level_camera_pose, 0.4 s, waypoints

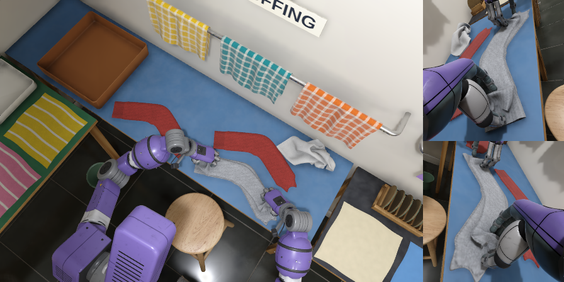R 237 1323 236, 0 100 0, -43 0 90, 45, tips 15 17 124, 21 77 125, 4 77 125, -12 77 122. L -12 1322 405, 0 100 0, -100 0 6, 44, tips 15 -17 124, 21 -76 125, 4 -77 125, -13 -77 121. Base. Camera 2126, 1 93 35, 100 -1 0
R559831309500600500457500590045t500500500i500500500m500500500r500500500 L497831351500600500400500506044t500500500i500500500m500500500r500500500 B500500500

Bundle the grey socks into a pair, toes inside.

R557831306500600500457500590045i500501500r500499500 Lt500501500r500501500
